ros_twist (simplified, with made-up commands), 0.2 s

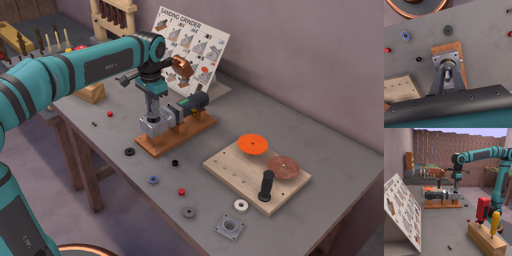R 399 382 149, 0 0 -100, -51 86 0, 21. Base. Camera 341 -538 810, 16 76 -63, 98 -20 0

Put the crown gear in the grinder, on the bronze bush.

twist: {linear: {x: -0.002, y: -0.001, z: -0.013}, angular: {x: 0.00, y: 0.00, z: 0.00}}
gripper: {position: 0.011}
cmd_vel: {linear: {x: 0.000, y: 0.000}, angular: {z: 0.00}}
